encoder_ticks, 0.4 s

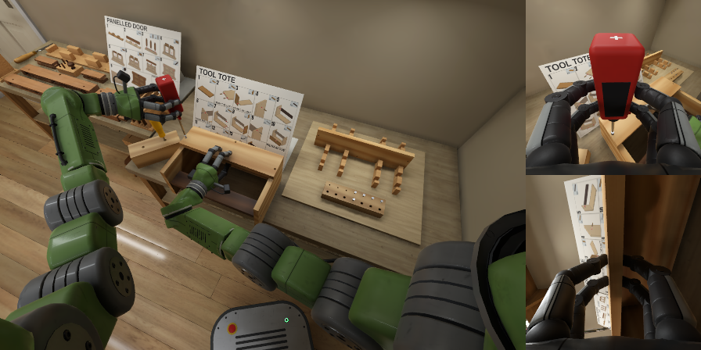R joints -49 22 35 14 -58 -94 -44, 618 53 929, 85 -51 -13, -11 6 -99, 9, tips 19 -12 146, 18 13 145, -18 13 145, -18 -12 145. L joints 20 40 25 36 109 -114 49, 710 181 1087, 33 -88 -33, -94 -35 0, 35, tips 20 25 146, 18 -25 145, -18 -24 144, -18 26 146. Torso joints 726. Base. Camera 101 -8 1561, 55 -8 -83, -13 -99 0
1487,2294,2448,2212,1391,976,1546,9,19,-12,146,18,13,145,-18,13,145,-18,-12,145,2281,2509,2329,2457,3286,745,2602,35,20,25,146,18,-25,145,-18,-24,144,-18,26,146,726,0,0,2048

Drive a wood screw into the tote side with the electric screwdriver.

1488,2298,2442,2209,1394,980,1546,0,19,21,126,18,-34,107,-18,-33,110,-18,33,110,2280,2517,2315,2447,3283,746,2586,20,19,-12,128,15,25,112,-21,24,112,-21,-25,117,726,0,0,2048
